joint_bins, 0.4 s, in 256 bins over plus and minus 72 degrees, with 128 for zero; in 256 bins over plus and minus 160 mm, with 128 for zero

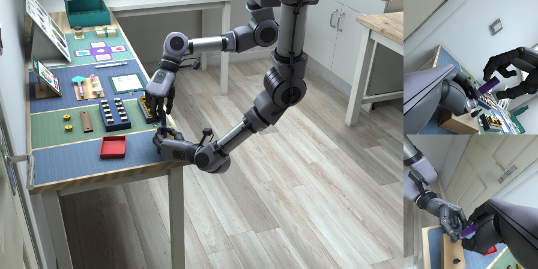R joints -23 1 111 -149 65 123, 296 -84 136, 0 0 -100, 65 76 0, 30, tips 15 24 125, 22 69 125, 5 70 126, -11 40 66, -27 38 59. L joints -11 -9 57 119 -56 -57, 298 -76 76, 14 -99 0, -99 -14 0, 9, tips 15 -35 124, 22 -59 125, 5 -59 125, -12 -41 59, -27 -38 54. Torso joints 707. Base. Camera 444 1184 854, -18 -83 -53, -98 21 1

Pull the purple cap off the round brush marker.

129 127 127 128 129 127 33 128 132 128 127 122 128 128 122 128 128 128 128 128 128 128 128 128 128 128 128 128 0 128 128 128 128 128 128 128 128 128 128 127 126 128 127 126 128 128 128 128
